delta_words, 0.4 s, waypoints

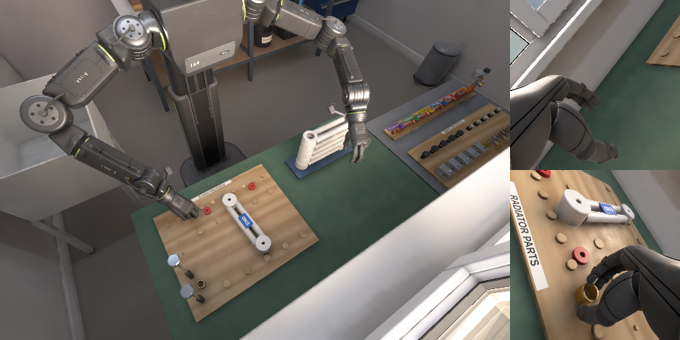R -220 834 354, 0 100 1, 92 0 -39, 30, tips 13 17 105, 20 60 106, 5 59 105, -9 34 56, -18 33 50. L 350 689 519, 2 98 -17, -18 17 97, 55, tips 13 -6 105, 20 -73 106, 5 -73 105, -8 -34 56, -18 -33 50. Base. Camera 1642, 2 84 54, 100 -2 0

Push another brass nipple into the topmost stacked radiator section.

R right 0 tipaway 0 close 24t500508500i500495499m500491500r500500500l500500500 L right 0t500500500i500500500l500500500 B500500501
